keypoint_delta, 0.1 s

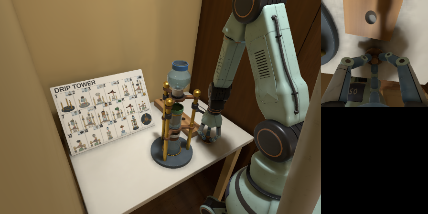R 254 628 680, 0 100 0, 97 0 23, 22, tips 0 -17 147, 18 10 146, -17 10 146. Base. Camera 659, 2 56 83, 100 -4 0

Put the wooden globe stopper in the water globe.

R500500500508499502492500498t500505500i496498500m504498500 B500500500
